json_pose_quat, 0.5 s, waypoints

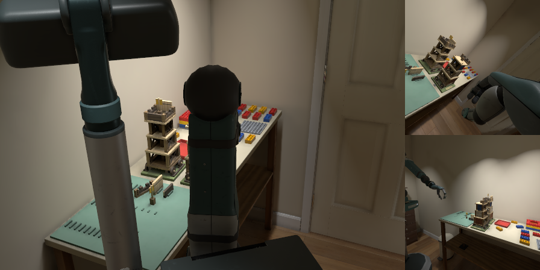R 522 -159 305, 26 -7 -96, 89 -38 27, 22, tips 15 28 124, 21 65 125, 4 65 126. Base. Camera -563 162 931, 87 -20 -44, -24 -97 -3
{"arm": {"position": [0.522, -0.159, 0.305], "rotation": [0.101, 0.826, 0.547, 0.091], "gripper": 0.022, "thumb": [0.015, 0.028, 0.124], "index": [0.021, 0.065, 0.125], "middle": [0.004, 0.065, 0.126]}, "base": [0.000, 0.000, 0.000]}

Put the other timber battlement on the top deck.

{"arm": {"position": [0.522, -0.158, 0.305], "index": [0.021, 0.066, 0.125]}, "base": [0.000, 0.000, 0.308]}
